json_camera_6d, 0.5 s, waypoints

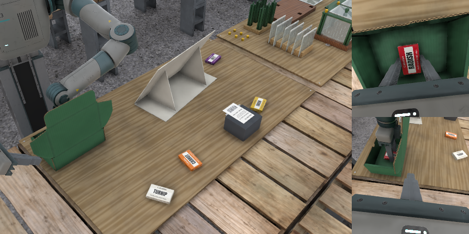R -476 150 1198, 48 18 86, 71 49 -50, 0. L -425 110 1436, -2 74 68, 71 -47 53, 55. Base. Camera 1083, 2 -73 -68
{"right": {"position": [-0.476, 0.150, 1.198], "rotation": [0.511, -0.853, -0.106, 0.712, 0.489, -0.505], "gripper": 0.000}, "left": {"position": [-0.425, 0.110, 1.436], "rotation": [-0.707, -0.489, 0.511, 0.707, -0.470, 0.529], "gripper": 0.055}, "base": [0.000, 0.000, 0.000]}

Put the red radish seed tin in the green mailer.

{"right": {"position": [-0.476, 0.149, 1.198], "rotation": [0.511, -0.853, -0.105, 0.712, 0.489, -0.505], "gripper": 0.000}, "left": {"position": [-0.425, 0.111, 1.437], "rotation": [-0.708, -0.488, 0.511, 0.706, -0.469, 0.530], "gripper": 0.078}, "base": [0.000, 0.000, 0.000]}
